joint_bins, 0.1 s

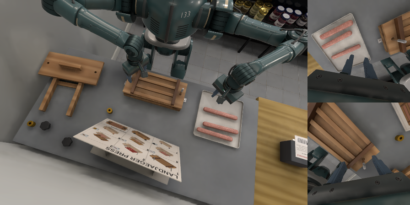R joints 122 35 -112 124 -69 74 28, 342 -105 151, -1 1 -100, 79 -61 -1, 78. L joints 120 65 -109 117 -76 92 7, 389 287 174, 0 0 -100, -68 -73 0, 30. Torso joints 375. Base. Camera 729 18 835, -36 -2 -93, -20 98 6

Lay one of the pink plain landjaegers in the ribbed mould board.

133 136 126 132 128 130 140 180 126 130 129 128 126 128 112 70 128 128 128 128
